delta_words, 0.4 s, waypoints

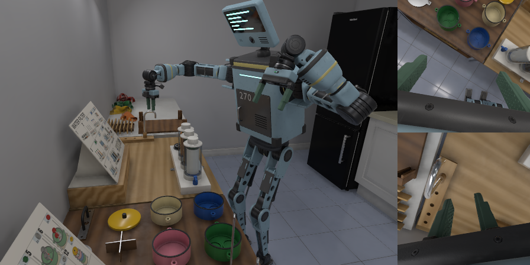R -303 409 1610, -1 100 0, 77 0 -64, 33. L 248 201 887, -38 90 -23, -53 -1 85, 110. Base. Camera 654, 0 33 94, 100 -1 0

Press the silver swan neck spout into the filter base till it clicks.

R left 41 up 22 away 34 cw 27 L right 0 B500500500
